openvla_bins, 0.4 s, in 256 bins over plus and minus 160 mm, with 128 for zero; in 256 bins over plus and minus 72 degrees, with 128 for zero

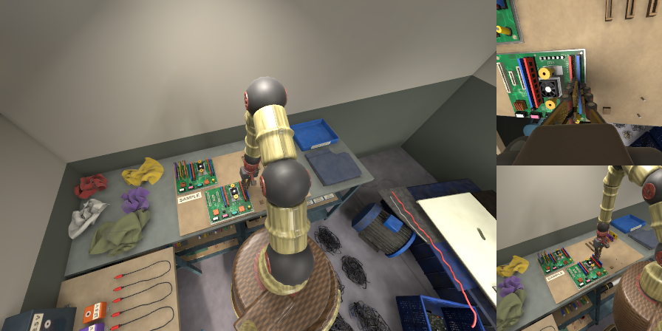R -15 126 1099, -13 61 78, 94 -16 29, 4. Base. Camera 1045, 0 -59 -81

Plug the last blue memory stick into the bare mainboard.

128 130 130 127 128 128 0 128 128 128
